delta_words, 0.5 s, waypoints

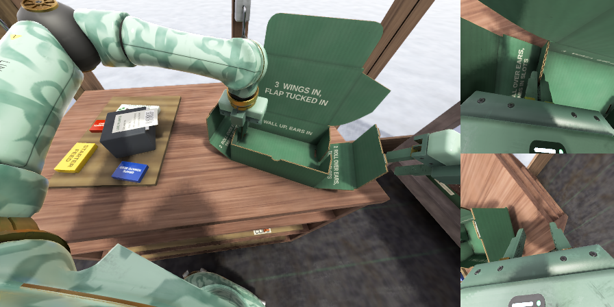R 385 308 200, -16 89 42, 89 32 -34, 50. L 40 327 346, 8 97 23, 93 1 -38, 2. Base. Camera 372, 0 80 61, 100 0 0

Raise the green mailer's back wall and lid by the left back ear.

R left 4 down 8 away 22 tipaway 2 cw 1 tipleft 1 L down 7 away 1 tipnear 1 close 2 B500500500
